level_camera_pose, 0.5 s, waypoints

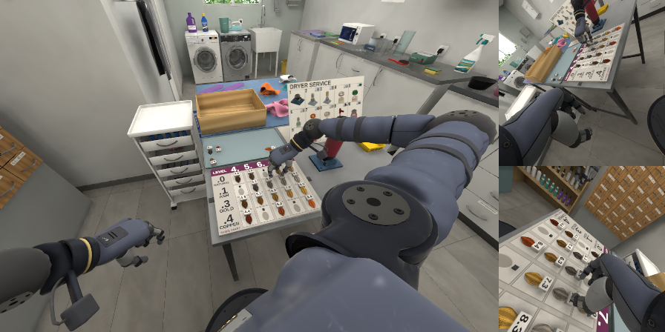R 112 510 445, -6 100 -1, -97 -6 -25, 18, tips 15 23 124, 15 70 125, 6 43 74, -10 40 66, -21 40 59. L -243 442 137, 2 100 5, -48 5 -87, 18, tips 15 -23 124, 15 -70 125, 6 -44 75, -10 -40 66, -22 -39 59. Base. Head -43 46. Camera 553, 0 72 69, 100 0 0
R528628361494600499403494475018t500500500i500500500m500500500r500500500l500500500 L439611284502600505452505413018t500500500i500500500m500500500r500500500l500500500 B500500500 E500500

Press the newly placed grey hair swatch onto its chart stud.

R528632361493600499403493475018t500501500i500500501 L439611285502600505452505413018t500499500m500501500r500499499l501500501 B500500501
